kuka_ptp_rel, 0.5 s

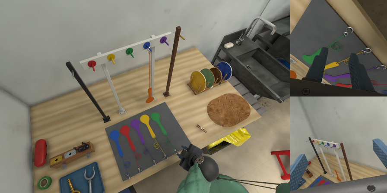R joints 29 76 64 139 92 -98 -141, 291 -501 762, 100 5 -7, 5 -100 -3, 110. L joints 84 27 -104 131 -134 72 -72, 554 -92 105, 39 -30 -87, 13 95 -27, 36. Torso joints 687. Camera 640 105 902, 25 -44 -86, -89 -45 -3

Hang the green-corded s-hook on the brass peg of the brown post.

L: PTP_REL {A1 -0.65, A2 -0.60, A3 -4.89, A4 -1.03, A5 -4.84, A6 -2.72, A7 -8.28}
